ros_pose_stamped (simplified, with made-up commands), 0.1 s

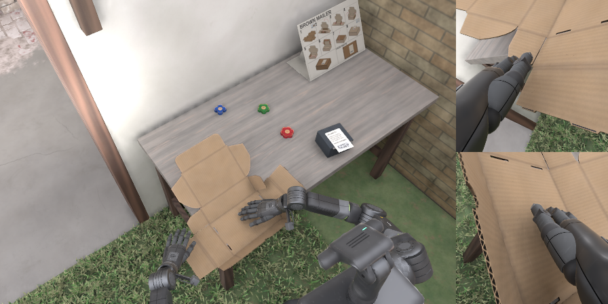R 474 -22 769, -1 -2 -100, 60 80 -3, 31, tips 56 104 74, 27 144 96, 5 156 97, -17 145 97, -40 123 85. L 497 340 781, 15 -11 -98, -79 59 -18, 30, tips 55 -104 75, 27 -144 97, 4 -153 102, -18 -145 97, -40 -123 85. Base. Camera -30 385 2153, 52 -26 -81, -48 -87 -3
right_pose: {position: {x: 0.4745, y: -0.0224, z: 0.7692}, orientation: {x: -0.319, y: -0.948, z: 0.013, w: 0.002}}
right_gripper: {position: 0.0310}
right_thumb: {thumb_x: 0.0559, thumb_y: 0.1037, thumb_z: 0.0742}
right_index: {index_x: 0.0268, index_y: 0.1435, index_z: 0.0963}
right_middle: {middle_x: 0.0046, middle_y: 0.1560, middle_z: 0.0972}
right_ring: {ring_x: -0.0174, ring_y: 0.1450, ring_z: 0.0971}
right_little: {little_x: -0.0402, little_y: 0.1230, little_z: 0.0851}
left_pose: {position: {x: 0.4973, y: 0.3397, z: 0.7811}, orientation: {x: -0.445, y: 0.891, z: -0.083, w: 0.041}}
left_gripper: {position: 0.0297}
left_thumb: {thumb_x: 0.0550, thumb_y: -0.1036, thumb_z: 0.0747}
left_index: {index_x: 0.0265, index_y: -0.1435, index_z: 0.0970}
left_middle: {middle_x: 0.0044, middle_y: -0.1531, middle_z: 0.1020}
left_ring: {ring_x: -0.0175, ring_y: -0.1450, ring_z: 0.0972}
left_little: {little_x: -0.0403, little_y: -0.1233, little_z: 0.0846}
base: {forward: 0.0000, left: 0.0000, turn_left: 0.000}

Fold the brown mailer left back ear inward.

right_pose: {position: {x: 0.4734, y: -0.0238, z: 0.7657}, orientation: {x: -0.319, y: -0.947, z: 0.026, w: 0.008}}
right_gripper: {position: 0.0158}
right_thumb: {thumb_x: 0.0564, thumb_y: 0.1033, thumb_z: 0.0747}
right_index: {index_x: 0.0268, index_y: 0.1426, index_z: 0.0978}
right_middle: {middle_x: 0.0046, middle_y: 0.1484, middle_z: 0.1063}
right_ring: {ring_x: -0.0175, ring_y: 0.1449, ring_z: 0.0974}
right_little: {little_x: -0.0401, little_y: 0.1235, little_z: 0.0846}
left_pose: {position: {x: 0.5320, y: 0.3441, z: 0.7591}, orientation: {x: -0.400, y: 0.905, z: -0.133, w: 0.057}}
left_thumb: {thumb_x: 0.0550, thumb_y: -0.1036, thumb_z: 0.0746}
left_index: {index_x: 0.0266, index_y: -0.1434, index_z: 0.0971}
left_middle: {middle_x: 0.0044, middle_y: -0.1532, middle_z: 0.1018}
left_ring: {ring_x: -0.0176, ring_y: -0.1453, ring_z: 0.0970}
left_little: {little_x: -0.0403, little_y: -0.1231, little_z: 0.0844}
base: {forward: 0.0001, left: 0.0000, turn_left: 0.000}
